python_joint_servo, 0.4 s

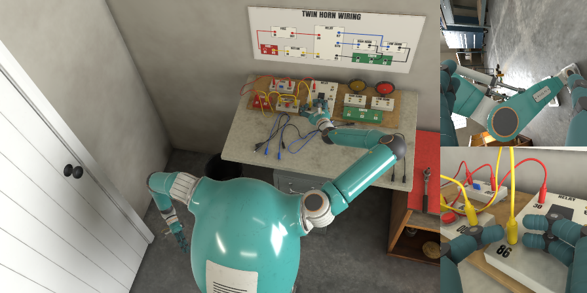R joints 123 72 -115 114 -24 -38 -143, 665 -113 912, 84 49 -22, 51 -86 5, 18, tips 0 -19 130, 12 17 130, -12 16 130. L joints 46 56 -112 53 -20 70 -1, 24 370 455, -68 -63 -38, 24 29 -93, 126, tips 0 75 145, 12 -74 147, -12 -74 147. Torso joints 362. Base. Camera -509 -291 2340, 50 29 -82, 29 -94 -16
right.servo_j([2.142, 1.250, -2.001, 1.987, -0.416, -0.660, -2.500])
right.gripper.move(0.018)
right.move_thumb(0.000, -0.019, 0.130)
right.move_index(0.012, 0.017, 0.130)
right.move_middle(-0.012, 0.016, 0.130)
left.servo_j([0.795, 0.972, -1.958, 0.918, -0.354, 1.216, -0.022])
left.gripper.move(0.126)
left.move_thumb(0.000, 0.075, 0.145)
left.move_index(0.012, -0.074, 0.147)
left.move_middle(-0.012, -0.074, 0.147)
torso.move(0.362)
base.move(0.000, 0.000, 0.000)

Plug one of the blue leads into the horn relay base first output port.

right.servo_j([2.155, 1.260, -2.004, 2.001, -0.405, -0.659, -2.509])
right.move_thumb(0.000, -0.019, 0.129)
right.move_index(0.012, 0.018, 0.131)
right.move_middle(-0.012, 0.018, 0.131)
